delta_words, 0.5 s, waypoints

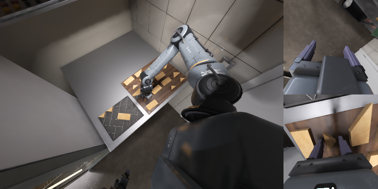R 37 804 305, 0 100 0, -66 0 75, 51. L -117 805 -279, 0 100 0, 43 0 90, 94. Base. Head -64 67. Camera 842, 0 92 39, 100 0 0

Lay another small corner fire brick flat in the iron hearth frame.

R right 0 tipaway 0 close 25 L right 0 B500500500 E500500
